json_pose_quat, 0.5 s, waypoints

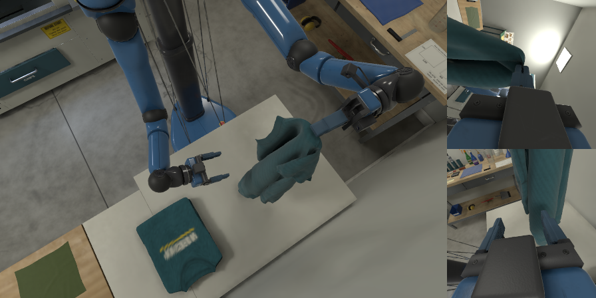R 560 -154 378, 20 92 -34, 98 -22 0, 75. L 681 26 739, -10 -99 -9, 0 -9 100, 2. Base. Camera 742 -259 1243, -25 16 -95, 53 85 0
{"right": {"position": [0.560, -0.154, 0.378], "rotation": [0.359, -0.639, -0.513, -0.447], "gripper": 0.075}, "left": {"position": [0.681, 0.026, 0.739], "rotation": [0.675, 0.736, -0.034, -0.034], "gripper": 0.002}, "base": [0.000, 0.000, 0.000]}

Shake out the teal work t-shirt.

{"right": {"position": [0.559, -0.154, 0.378], "rotation": [0.359, -0.639, -0.512, -0.448]}, "left": {"position": [0.680, 0.024, 0.740], "rotation": [0.675, 0.737, -0.031, -0.029], "gripper": 0.000}}
